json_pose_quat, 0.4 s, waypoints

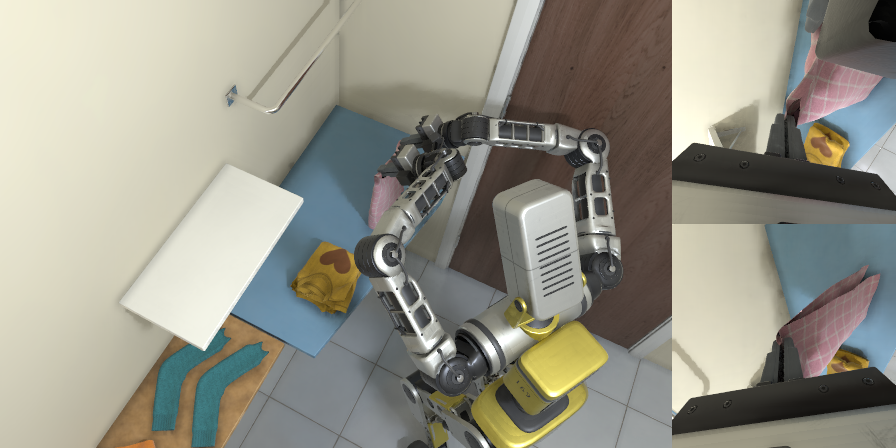R 580 -50 308, 64 42 -64, -59 -27 -76, 4. L 534 53 318, 68 35 -64, -58 -26 -77, 2. Base. Camera -145 624 1554, 43 -27 -86, -53 -85 0
{"right": {"position": [0.580, -0.050, 0.308], "rotation": [0.381, -0.774, 0.472, -0.182], "gripper": 0.004}, "left": {"position": [0.534, 0.053, 0.318], "rotation": [0.365, -0.765, 0.485, -0.216], "gripper": 0.002}, "base": [0.000, 0.000, 0.000]}

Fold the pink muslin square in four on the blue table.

{"right": {"position": [0.613, -0.036, 0.288], "rotation": [0.382, -0.774, 0.471, -0.183], "gripper": 0.006}, "left": {"position": [0.567, 0.068, 0.298], "rotation": [0.369, -0.767, 0.482, -0.207], "gripper": 0.000}}
